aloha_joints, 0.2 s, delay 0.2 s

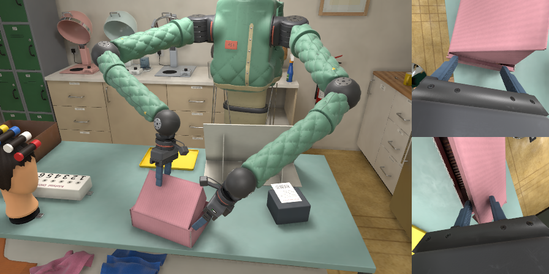R joints 84 32 -103 90 71 -69 -18, 877 -110 1032, 23 -4 -97, 96 -13 23, 40. L joints 75 26 -98 64 120 -56 -75, 934 57 963, -8 -58 -81, -99 13 0, 96. Torso joints 894. Base. Camera 1653 297 1638, -85 -27 -45, -30 95 0
[1.307, 0.459, -1.709, 1.116, 2.099, -0.976, -1.310, 0.87, 1.469, 0.554, -1.801, 1.575, 1.236, -1.212, -0.317, 0.36, 0.894, 0.000, 0.000, 0.000]

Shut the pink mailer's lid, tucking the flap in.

[1.303, 0.455, -1.714, 1.112, 2.091, -0.968, -1.310, 0.88, 1.435, 0.581, -1.857, 1.698, 0.862, -1.144, -0.072, 0.36, 0.893, 0.000, 0.000, 0.000]
